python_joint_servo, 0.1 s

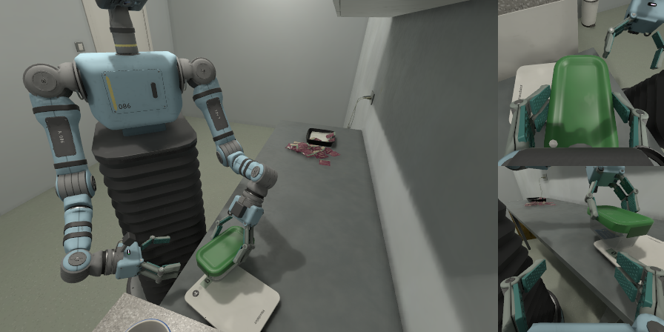R joints 17 2 57 -108 87 -105, 371 -10 69, -2 94 -34, 100 3 0, 110. L joints 20 11 85 48 -90 -65, 452 133 110, 21 -61 -76, -94 -34 2, 97. Torso joints 383. Camera 887 -21 656, -77 39 -51, 44 90 2
right.servo_j([0.302, 0.031, 0.998, -1.890, 1.518, -1.840])
right.gripper.move(0.110)
left.servo_j([0.350, 0.183, 1.487, 0.842, -1.578, -1.135])
left.gripper.move(0.097)
torso.move(0.383)

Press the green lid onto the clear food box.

right.servo_j([0.305, 0.032, 0.990, -1.885, 1.519, -1.846])
left.servo_j([0.500, 0.121, 1.260, 0.746, -1.457, -1.127])
left.gripper.move(0.088)
